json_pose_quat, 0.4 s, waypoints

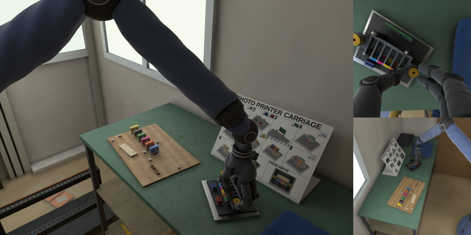R -186 -1040 71, -1 1 -100, -99 -16 1, 27, tips 0 -25 177, 15 24 178, -15 24 178. Base. Camera -692 -567 736, 79 -39 -47, -45 -89 -1
{"arm": {"position": [-0.186, -1.040, 0.071], "rotation": [0.001, 0.761, -0.649, -0.005], "gripper": 0.027, "thumb": [0.000, -0.025, 0.177], "index": [0.015, 0.024, 0.178], "middle": [-0.015, 0.024, 0.178]}, "base": [0.000, 0.000, 0.000]}

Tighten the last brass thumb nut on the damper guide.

{"arm": {"position": [-0.185, -1.042, 0.070], "rotation": [-0.001, 0.707, -0.707, -0.001], "gripper": 0.009, "thumb": [0.000, -0.016, 0.177], "index": [0.015, 0.015, 0.178], "middle": [-0.015, 0.018, 0.178]}}
